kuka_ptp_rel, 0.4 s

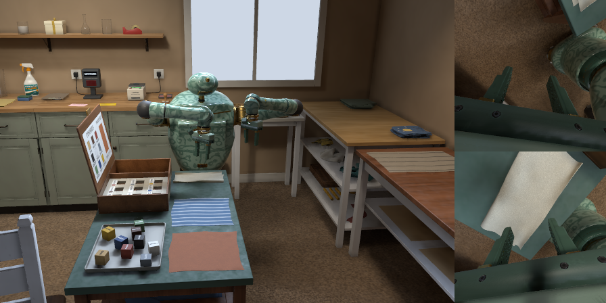R joints 131 13 -97 106 -106 105 -80, 463 -10 118, 6 -7 -100, -67 -74 1, 55. L joints 137 62 -92 129 158 -123 64, 415 250 169, 0 0 -100, -74 -67 0, 56. Torso joints 143. Base. Camera 2429 -72 834, -94 9 -33, 9 100 1

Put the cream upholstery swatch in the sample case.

R: PTP_REL {A1 -1.34, A2 -4.76, A3 -1.18, A4 -6.05, A5 0.96, A6 -2.62, A7 -14.66}
L: PTP_REL {A1 4.52, A2 3.55, A3 -3.87, A4 -2.58, A5 2.92, A6 -3.39, A7 9.26}
